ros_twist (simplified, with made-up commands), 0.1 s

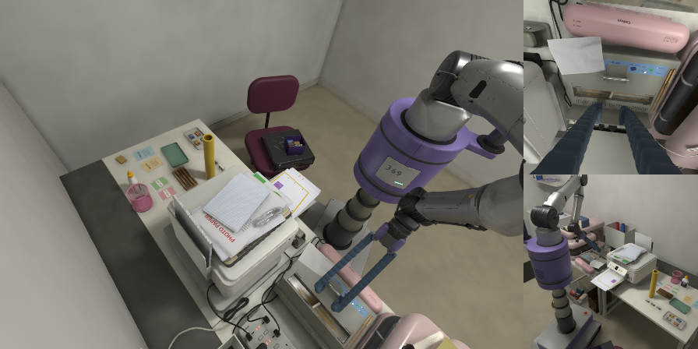R 614 -19 167, 59 -19 -78, 30 95 0, 46. Camera 981 -190 1069, -58 -25 -78, -52 84 12

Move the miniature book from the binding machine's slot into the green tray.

twist: {linear: {x: 0.001, y: -0.001, z: -0.011}, angular: {x: 0.00, y: 0.00, z: 0.00}}
gripper: {position: 0.043}
